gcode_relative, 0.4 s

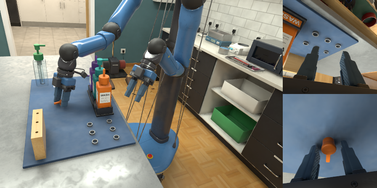R 662 107 32, 25 8 -97, -31 95 0, 42. L 433 328 127, 55 17 -82, -30 95 0, 42. Base. Camera 830 881 532, -54 -68 -50, -82 57 12

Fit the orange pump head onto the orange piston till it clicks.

T1 G91 G1 X0.0 Y0.0 Z0.0 A0.0 B0.0 C0.0 S13.7
